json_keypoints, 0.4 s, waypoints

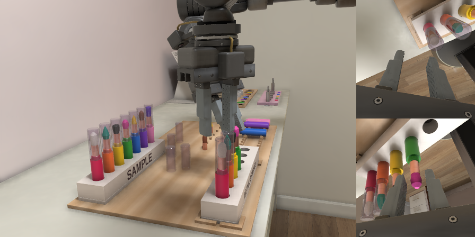R 431 9 137, -37 30 -88, -64 -77 0, 28. L 454 169 185, 0 0 -100, -77 -64 0, 33. Base. Camera 424 650 315, 18 -95 -24, -98 -18 -4
{"right": {"points": [475.2, -27.2, 242.6, 446.6, 27.6, 137.0, 416.1, -9.0, 137.0]}, "left": {"points": [453.9, 168.9, 304.8, 433.4, 151.7, 184.8, 474.2, 185.9, 184.8]}, "base": [0.0, 0.0, 0.000]}

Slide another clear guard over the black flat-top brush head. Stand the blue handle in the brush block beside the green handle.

{"right": {"points": [473.4, -57.4, 267.3, 443.8, -2.6, 161.3, 412.9, -45.2, 161.1]}, "left": {"points": [465.2, 152.2, 308.8, 443.2, 134.2, 189.2, 488.1, 162.9, 188.5]}}
